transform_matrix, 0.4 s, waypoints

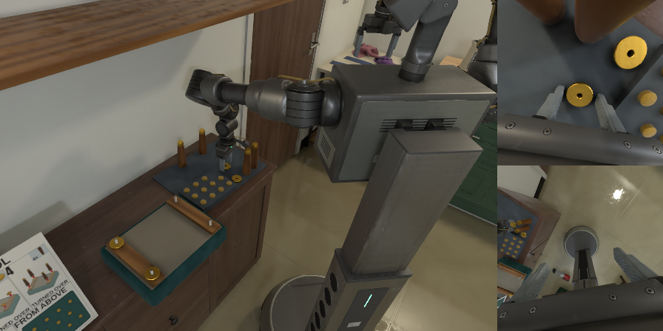R 381 -70 581, 0 0 -100, 0 -100 0, 110. L 485 416 25, 0 0 -100, -85 52 1, 55. Base. Camera -652 525 970, 76 -14 -64, -14 -99 6
right matrix: 1.000 -0.001 -0.001 0.381 -0.001 -1.000 0.000 -0.070 -0.001 0.000 -1.000 0.581; gripper: 0.110
left matrix: -0.524 -0.852 -0.003 0.485 -0.852 0.524 0.005 0.416 -0.002 0.005 -1.000 0.025; gripper: 0.055
base: 0.000 0.000 0.000

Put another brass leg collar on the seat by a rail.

left matrix: -0.524 -0.851 0.004 0.484 -0.851 0.524 -0.003 0.416 0.000 -0.004 -1.000 0.022; gripper: 0.015
